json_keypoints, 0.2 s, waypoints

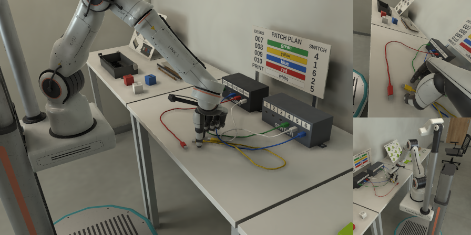R 476 -214 21, -10 9 -99, 66 75 0, 23, tips 21 36 177, 21 98 178, 9 62 105, -14 57 94, -30 55 84. Base. Camera -31 -1128 663, 36 81 -47, 89 -44 -7
{"arm": {"points": [488.0, -224.8, 140.2, 461.5, -230.5, 21.4, 489.9, -198.5, 21.2], "thumb": [21.4, 35.7, 176.8], "index": [21.2, 97.7, 178.0], "middle": [9.2, 61.8, 105.1], "ring": [-14.0, 56.8, 93.8], "little": [-30.2, 55.2, 84.1]}, "base": [0.0, 0.0, 0.000]}

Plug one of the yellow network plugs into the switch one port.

{"arm": {"points": [488.6, -224.7, 139.9, 463.5, -228.6, 21.0, 489.1, -200.0, 20.9], "thumb": [21.4, 39.7, 176.8], "index": [21.2, 93.7, 178.0], "middle": [9.1, 62.0, 105.4], "little": [-29.8, 55.1, 83.7]}, "base": [-0.1, 0.0, 0.000]}
